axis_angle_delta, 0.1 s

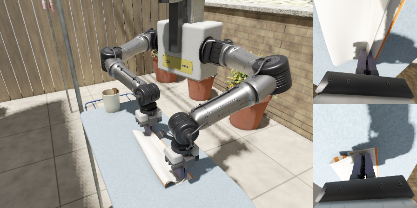R 466 177 902, 0 0 -100, -95 31 0, 6. L 551 418 902, 0 0 -100, -95 31 0, 2. Base. Camera 974 744 1444, -61 -63 -48, -71 71 -2

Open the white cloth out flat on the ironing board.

right position: 0.0 0.0 0.0
left position: 0.0 0.0 0.0; rotation: 0.98 -0.19 -0.06 0.1; gripper: 0.6
base: 0.0 0.0 0.0
